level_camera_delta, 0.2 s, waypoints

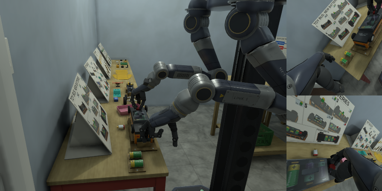R -17 420 998, 1 100 -1, -89 1 46, 15, tips 18 32 124, 24 61 125, 6 64 125, -10 40 64, -21 39 58. L 66 378 603, 0 100 1, 96 0 -30, 90, tips 15 5 124, 23 -99 126, 6 -100 125, -10 -40 66, -21 -39 60. Base. Camera 530, 1 34 94, 100 -2 0

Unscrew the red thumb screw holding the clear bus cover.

R500501502501451500485t496506498i499495499m500496499r500500497l500500498 L500500500500500500501t500500500i501499500m500500500r500500500l501500501 B500500500
